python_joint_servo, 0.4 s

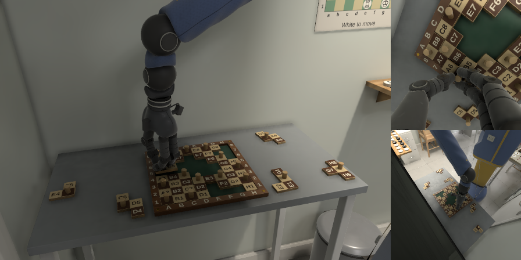R joints 109 17 -123 104 -57 3 -16, 765 -7 50, 14 3 -99, -97 -19 -14, 0, tips 0 -12 176, 15 11 178, -15 8 178. Torso joints 628. Camera 96 300 514, 75 -49 -45, -56 -83 -2
arm.servo_j([1.908, 0.300, -2.155, 1.824, -0.990, 0.054, -0.279])
arm.gripper.move(0.000)
arm.move_thumb(0.000, -0.012, 0.176)
arm.move_index(0.015, 0.011, 0.178)
arm.move_middle(-0.015, 0.008, 0.178)
torso.move(0.628)

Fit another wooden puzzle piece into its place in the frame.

arm.servo_j([1.902, 0.305, -2.154, 1.829, -0.984, 0.037, -0.266])
arm.move_thumb(0.000, -0.011, 0.176)
arm.move_index(0.015, 0.010, 0.177)
arm.move_middle(-0.015, 0.007, 0.178)
